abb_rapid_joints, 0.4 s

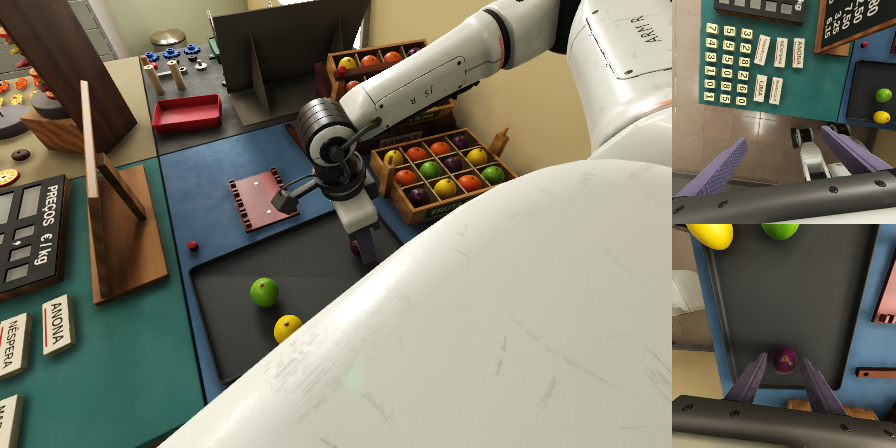R joints 103 57 -123 124 -96 82 -2, 338 -304 42, -9 -22 -97, 93 -37 0, 58. L joints 129 58 -104 117 117 -98 59, 364 249 279, 0 0 -100, 0 -100 0, 128. Torso joints 352. Base. Head -42 52. Camera 126 -50 514, 46 -41 -79, -67 -74 0
T_ROB_R: MoveAbsJ [103.5,57.0,-123.2,123.8,-96.5,81.6,-2.2], vmax, fine, tool0;
T_ROB_R: g_MoveTo 58.3;
T_ROB_L: MoveAbsJ [128.7,57.6,-103.6,116.9,116.9,-98.1,58.9], vmax, fine, tool0;
T_ROB_L: g_MoveTo 128.0;
Set_torso [351.8];
Set_base [0.0,0.0,0.0];
Set_head [-42.0,52.0];

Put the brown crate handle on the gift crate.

T_ROB_R: MoveAbsJ [102.3,56.7,-123.5,123.3,-97.7,80.6,-1.9], vmax, fine, tool0;
Set_head [-41.8,52.0];
